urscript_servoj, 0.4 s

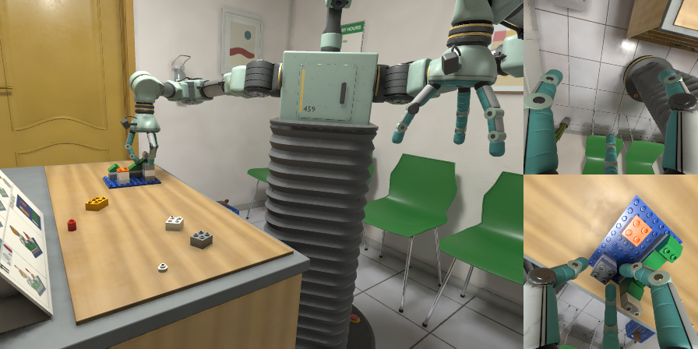R joints 105 123 -105 122 -131 107 -90, 171 -567 86, 7 2 -100, -57 -82 -6, 45, tips 0 -45 147, 20 12 146, -20 11 147. L joints 104 44 -88 102 -120 123 -73, 481 226 250, 0 0 -100, 0 -100 0, 142, tips 0 82 147, 71 -41 147, -71 -41 147. Torso joints 343. Base. Camera 1067 27 298, -95 -21 -23, -22 97 6
servoj([1.8361, 2.1469, -1.8261, 2.1215, -2.2820, 1.8719, -1.5733]) # right
rq_move(175) # right
set_thumb([0.000, -0.045, 0.147]) # right
set_index([0.020, 0.012, 0.146]) # right
set_middle([-0.020, 0.011, 0.147]) # right
servoj([1.8115, 0.7667, -1.5308, 1.7875, -2.1030, 2.1526, -1.2765]) # left
rq_move(0) # left
set_thumb([0.000, 0.082, 0.147]) # left
set_index([0.071, -0.041, 0.147]) # left
set_middle([-0.071, -0.041, 0.147]) # left
set_torso([0.343])
set_base([0.000, 0.000, 0.0000])

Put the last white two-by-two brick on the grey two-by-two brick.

servoj([1.9902, 1.8528, -1.9743, 2.2507, -2.2909, 1.9286, -0.9841]) # right
set_thumb([0.000, -0.044, 0.146]) # right
set_middle([-0.019, 0.011, 0.147]) # right
servoj([1.8096, 0.7666, -1.5309, 1.7871, -2.1036, 2.1511, -1.2761]) # left
set_base([0.000, 0.000, 0.0002])
